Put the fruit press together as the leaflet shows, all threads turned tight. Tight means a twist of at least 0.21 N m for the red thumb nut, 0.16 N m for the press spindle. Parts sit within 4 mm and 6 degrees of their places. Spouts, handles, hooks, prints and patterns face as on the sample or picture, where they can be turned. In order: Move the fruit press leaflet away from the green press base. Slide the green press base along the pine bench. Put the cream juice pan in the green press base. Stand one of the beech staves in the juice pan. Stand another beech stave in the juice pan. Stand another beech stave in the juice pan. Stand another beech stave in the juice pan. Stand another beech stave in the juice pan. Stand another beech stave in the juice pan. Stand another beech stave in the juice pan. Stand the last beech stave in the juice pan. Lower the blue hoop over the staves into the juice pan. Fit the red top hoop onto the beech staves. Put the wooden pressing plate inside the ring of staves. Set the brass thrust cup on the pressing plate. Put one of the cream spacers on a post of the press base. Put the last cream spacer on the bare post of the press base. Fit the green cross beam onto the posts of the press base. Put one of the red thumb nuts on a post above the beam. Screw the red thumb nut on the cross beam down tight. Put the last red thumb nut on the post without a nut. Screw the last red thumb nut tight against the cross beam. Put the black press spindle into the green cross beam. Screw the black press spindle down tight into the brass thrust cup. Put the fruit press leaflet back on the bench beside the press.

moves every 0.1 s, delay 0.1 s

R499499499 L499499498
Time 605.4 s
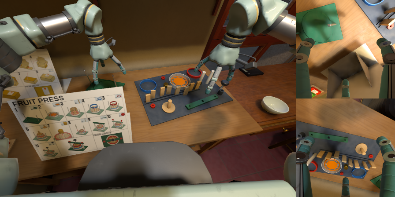C551 R565580340500600500400500495142t500418647i571541647m429541647e616538295 L446587362500600500600500505142t500582647i571459647m429459647e401533307 E497550

E490497
E466489
E432478
E398467
R500498498 E373459
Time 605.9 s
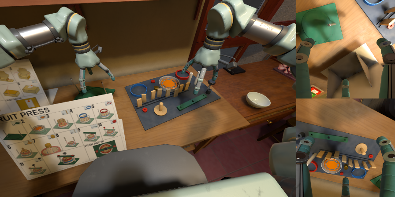C548 R547581348500600500402500480142t500418647i571541647m429541647e605539312 L426589352500600500598500520142t500582647i571459647m429459647e390534291 E489547

E364457
E371459
E396467
E433479
hold
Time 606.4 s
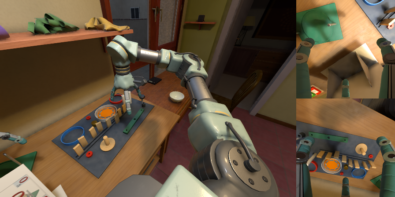C536 R466586353500600500433500426142t500418647i571541647m429541647e534544357 L365594284500600500568500574142t500582647i571459647m429459647e372539214 E453535

hold
hold
hold
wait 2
L505496496t500497500i497502500m503502500
L509493491t500488500i490506500m510506500
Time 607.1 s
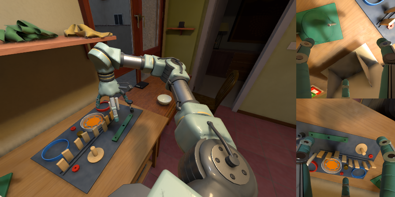C535 R456586350500600500439500421142t500418647i571541647m429541647e524544360 L361594274500600500562500579142t500582647i571459647m429459647e373539204 E448534

L517487485t500488500i490506500m510506500
L521482481t500490500i490505500m510505500
L519471483t500493500i490505500m509505500
L513461487t500494500i490506500m510506500
L508455492t500495500i491506500m509506500
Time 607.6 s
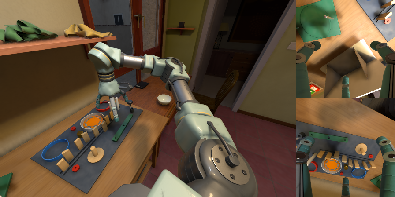C535 R456586350500600500439500421142t500418647i571541647m429541647e524544360 L367589269500600500562500579118t500568647i558466647m442466647e373536198 E448534

L505453494t500494500i491506500m509506500
L504456495t500493500i490506500m510506500
L504461494t500492500i490506500m510505500
L508475491t500492500i490506500m510506500
L511488489t500492500i490506500m510506500
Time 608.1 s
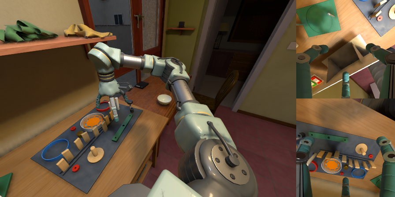C535 R456586350500600500439500421142t500418647i571541647m429541647e524544360 L369571266500600500562500579088t500557647i543475647m457475647e377524197 E448534

L509497490t500492500i495502500m504502500
L505500494t500491500i495502500m505502500
Lt500489500
Lt500496499i493504498m507504498
Lt500485496i480512493m521512493
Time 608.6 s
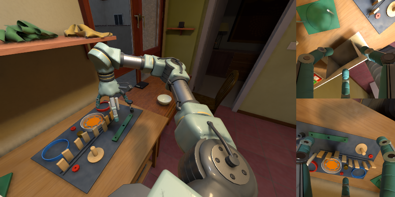C535 R456586350500600500439500421142t500418647i571541647m429541647e524544360 L372568264500600500562500579066t500544647i534480647m466480647e377523195 E448534

Lt500497499i497502499m503502499
Lt500498501i506497502m495497502
L501498498m489494503
L501498497
hold
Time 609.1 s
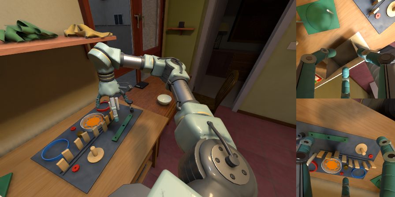C535 R456586350500600500439500421142t500418647i571541647m429541647e523544360 L372568264500600500562500579056t500538647i530482646m470482646e377523195 E448534

hold
hold
B500500501
B499501510
B497504526
B494507545
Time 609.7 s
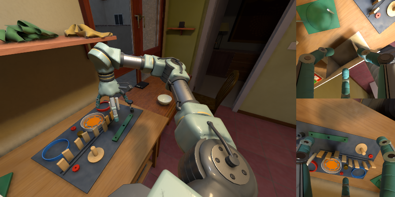C535 R456586350500600500438500421142t500418647i571541647m429541647e523544359 L372568264500600500562500579059t500538647i533481647m467481646e377523194 E448534

B492509559
B491509567
B491509567
B492509561
B494507549
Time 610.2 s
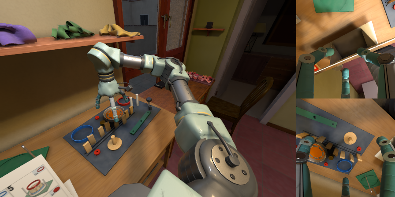C535 R456586350500600500439500421142t500418647i571541647m429541647e524544360 L372568263500600500562500579059t500538647i533481647m467481646e378523194 E448534

B496504532
L502499502
hold
hold
hold
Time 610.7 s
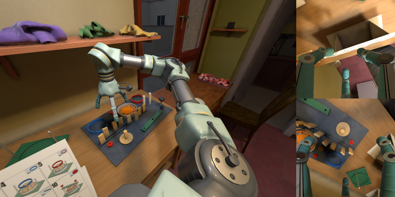C535 R456586350500600500439500421142t500418647i571541647m429541647e524544360 L372568264500600500562500579059t500538647i533481647m467481646e377523195 E448534

hold
hold
E503500
E521504
E550510
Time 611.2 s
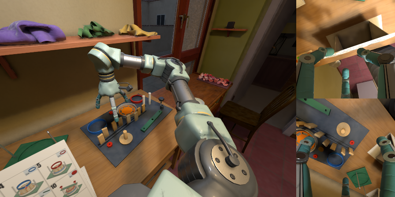C535 R456586350500600500438500421142t500418647i571541647m429541647e524544360 L372568264500600500562500579059t500538647i533481647m467481646e377523195 E448534

E586517
E617523
E639528
E647529
E642528
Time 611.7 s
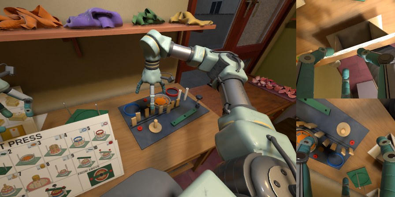C540 R511584356500600500412500453142t500418647i571541647m429541647e576542337 L399566312500600500588500547059t500538647i533481647m467481646e375520246 E472539

E622524
E590518
E553511
hold
hold
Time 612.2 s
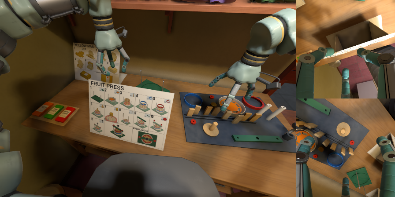C547 R581581327500600500401500510142t500418647i571541647m429541647e625539275 L464563353500600500599500489059t500538647i533481647m467481646e408518312 E506546

hold
hold
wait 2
R499498499500495500500t500506500i495497500m505497500 L500498497500496498500
R500497498500489500500t500512500i490494500m510494500 L502497496499490495500
R500496498500478500500t500511500i490494500m510494500 L503495492498480491500
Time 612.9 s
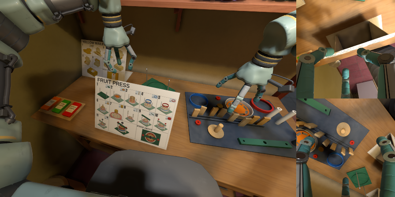C547 R584581325500600500401500513142t500419647i570540647m430540647e627539271 L468563354500600500599500487059t500538647i533481647m467481646e410518315 E508546

R500494497500468500500t500509499i491495499m509495499 L504494490496472488500
R501493497500457500500t500506500i491495500m509495500 L504493487495468486500
R502492497501450500500t500505500i490495500m510495500 L504494486493467485500
R502492497501450500500t500506500i490494500m510494500 L504496485491465485500
R501492497501454500500t500507500i490494500m510494500 L505499485488462484500
